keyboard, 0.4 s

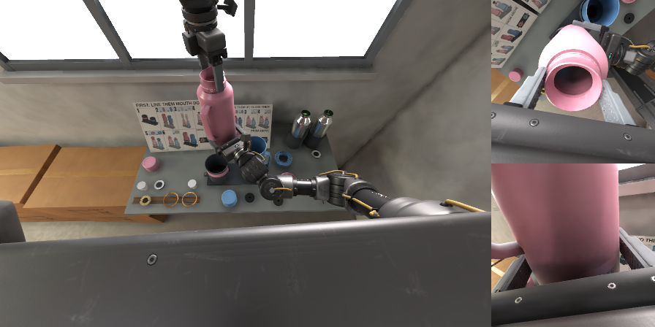R -92 490 423, -59 0 81, 81 -1 59, 104. L -91 277 423, 0 100 0, 57 0 -82, 69. Base. Camera 873, 0 87 49, 100 0 0

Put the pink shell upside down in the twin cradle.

R> x10 L> f1 z28
